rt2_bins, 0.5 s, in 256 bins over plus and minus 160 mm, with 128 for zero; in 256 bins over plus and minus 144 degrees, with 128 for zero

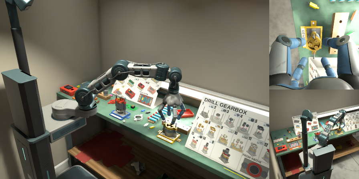R 391 -577 132, 0 0 -100, 71 -70 0, 66, tips 0 -43 158, 43 0 158, 0 43 158, -42 0 158. Base. Camera -574 -1098 791, 70 58 -41, 64 -77 1

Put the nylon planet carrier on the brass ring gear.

0 128 128 138 128 128 128 145 128 125 129 132 128 129 128 131 129 123 128 129 128 128 128
